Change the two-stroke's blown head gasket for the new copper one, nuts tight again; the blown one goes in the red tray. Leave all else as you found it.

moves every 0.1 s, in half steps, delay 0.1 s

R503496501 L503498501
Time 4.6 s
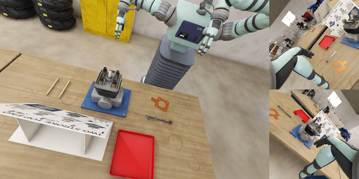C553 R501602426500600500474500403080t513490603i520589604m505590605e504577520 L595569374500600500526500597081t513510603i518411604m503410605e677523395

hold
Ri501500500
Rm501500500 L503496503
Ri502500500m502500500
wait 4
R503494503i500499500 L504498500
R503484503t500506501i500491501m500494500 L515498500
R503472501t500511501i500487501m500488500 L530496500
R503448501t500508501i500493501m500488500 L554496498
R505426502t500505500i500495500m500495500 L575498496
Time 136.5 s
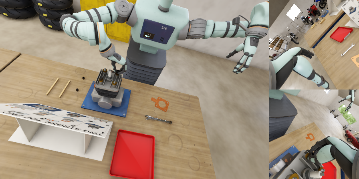C553 R504611355497600500599503514006t514530605i520549605m505549605e441589403 L628569351500600500515500599081t513510603i518411604m503410605e686553417

R503496503498394505500
R502496504499394503500i499495498
R502496504502394499500
R501496502504394498500
R501496502504394500500
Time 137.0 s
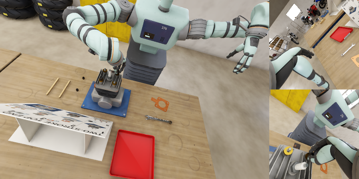C553 R504611355499600497549503587006t513530605i520548605m505548605e450576392 L628569351500600500515500599081t513510603i518411604m503410605e686553417

R501496502503394501500
R501496502503394501500
R500496504502394504500
R499496503499394503500
R499496503501394502500
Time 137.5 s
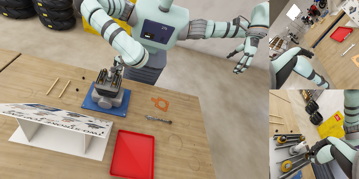C553 R505611355501600500442500582005t513531604i520549605m505548605e469551385 L628569351500600500515500599081t513510603i518411604m503410605e686553417

R497496503502394504500
R497496503501394506500e512464512
R499496503501394506500
R499496503500396509500
R499494503498396510500
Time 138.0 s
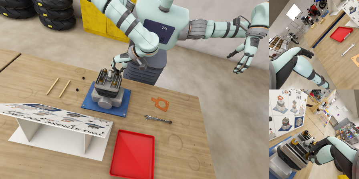C553 R505610355494600500400494493005t512531604i520548605m505549605e471540390 L628569351500600500515500599081t513510603i518411604m503410605e686553417

R497496503497396508500
R497496503498400505500
R497494503499430503500
R496490502497462499500
R498486501499478498500
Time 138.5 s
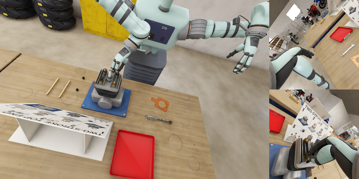C553 R505609355492599492434489426005t512530604i520548605m505549605e460536399 L628569351500600500515500599081t513510603i518411604m503410605e686553417

R498482501499486498500t502511497
R498476501499492498500
R499472503500496500500
R499480503
hold
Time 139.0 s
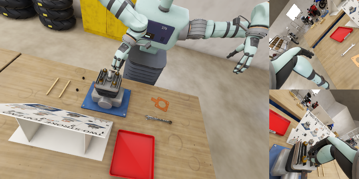C553 R505604355493599492440489421005t512531604i520549605m505549605e458535403 L628569351500600500515500599081t513510603i518411604m503410605e686553417

hold
hold
R496486502505500496500
R496474502509502492500
R493472503509506492500
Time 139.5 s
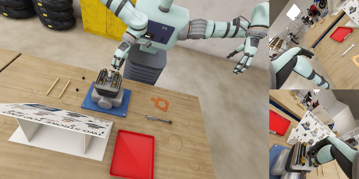C553 R505602355496600494439493421005t512531604i520549605m505549605e457534404 L628569351500600500515500599081t513510603i518411604m503410605e686553417

R485476505509516492500
R469484509507536495500
R454492514502556499500
R438496518500576500500
R425498522500592500500
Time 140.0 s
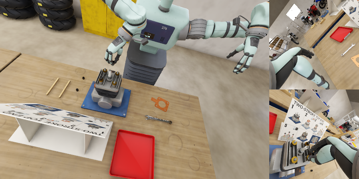C553 R496598357501600500416501446005t512531604i520549605m505549605e455533407 L628569351500600500515500599081t513510603i518411604m503410605e686553417

R416498524501600502500
R415498524501604502500
R415498524499604503500e484516503
R415500524502604504500e476522506
R417502525502604504500
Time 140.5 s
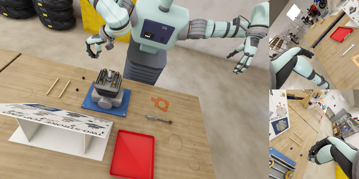C553 R472598363501600500412501547005t512531604i520549605m505549605e450536409 L628569351500600500515500599081t513510603i518411604m503410605e686553417

R421506524501606502500
R431516522501604502500
R441526519501602502500
R452536515501602502500
R462544512501602502500
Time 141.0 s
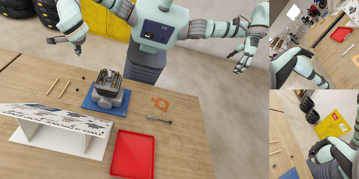C553 R455603367501600500483500599005t512531605i520549605m505549605e443544412 L628569351500600500515500599081t513510603i518411604m503410605e686553417

R472556510501602502500
R480564509498602501500
R490572507498604501500
R497580503498604501500
R501582502497602499500
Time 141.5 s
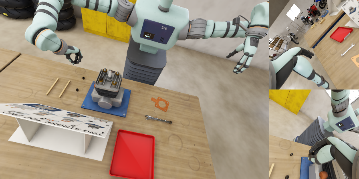C553 R449622369499600501574500567005t512531604i520549605m505549605e432562420 L628569351500600500515500599081t513510603i518411604m503410605e686553417

R503582503497600499500
R503580503497590499500
R503580501496574500500e490514537
R503588501496546502500e495520509
R503590501498520501500e500532489
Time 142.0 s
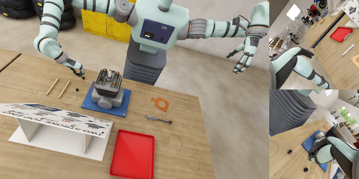C553 R449646369500600501600500491005t512531604i520549605m505549605e426570433 L628569351500600500515500599081t513510603i518411604m503410605e686553418

R503576501497506499500e501536482
R503554501
R503534503
R503520503
R501514502
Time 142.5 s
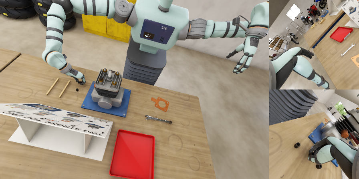C553 R449663369500600501599500486005t512531604i520549605m505549605e427579429 L628569351500600500515500599081t513510603i518411604m503410605e686553417

R501512502
R503506501
hold
R501498502
hold
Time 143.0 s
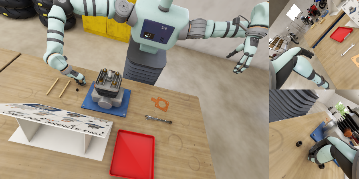C553 R449665369500600500599500486005t513531604i520549605m505549605e427580429 L628569351500600500515500599081t513510603i518411604m503410605e686553417

Rt500508497i499497499m500497498
Rt500503499i500499499m500499499
Rt500499500i500501500m500501500
R501498502500498500500t500498500i500501500m500501500
Rt500497500i500501500m500501500
R500494500500498500500t500497500i500502500m500502500
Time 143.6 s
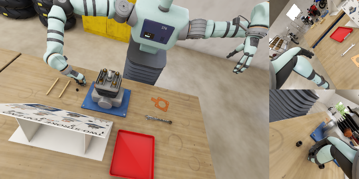C553 R449665369500600500599500487008t513530604i521551605m505551605e427580428 L628569351500600500515500599081t513510603i518411604m503410605e686553417

R500486500t500492500i500506500m500506500
R501476502498498501500t500493500i499507500m500507500
R501464502i499504500m501504500
R501438502500500500500
R501412502
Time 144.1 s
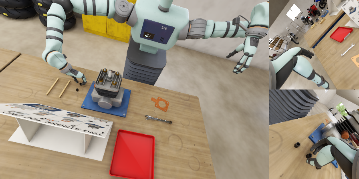C553 R449661369500600500599500488022t512523604i520557605m505557605e427577430 L628569351500600500515500599081t513510603i518411604m503410605e686553417

R501390502
R501378502
R503374501
R504372498
R514374492502502499500
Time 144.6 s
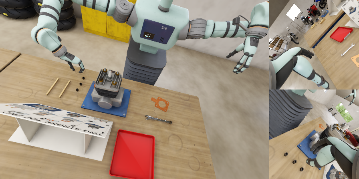C553 R449631369499600500599500488022t512522604i520557605m506557605e426565438 L628569351500600500515500599081t513510603i518411604m503410605e686553417

R527380482501502497500
R547396464
R569418448501500497500e513488444
R586450436500502496500
R596476430
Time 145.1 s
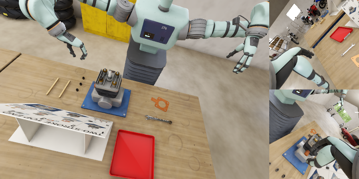C553 R459601361501600500599499487022t512522604i520557605m506557605e429559433 L628569351500600500515500599081t513510603i518411604m503410605e686553417

R596490430498502496500
R590498436
R567512453498500495500
R544526470
R522540486496502495500
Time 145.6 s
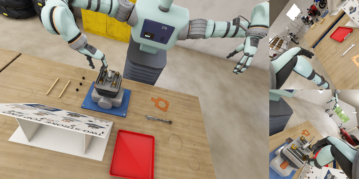C553 R483600343504600501599496486022t512522604i520557605m506557605e436562413 L628569351500600500515500599081t513510603i518411604m503410605e686552417

R505550498498500495500
R499544503498500496500
R499530503
R499514503
hold
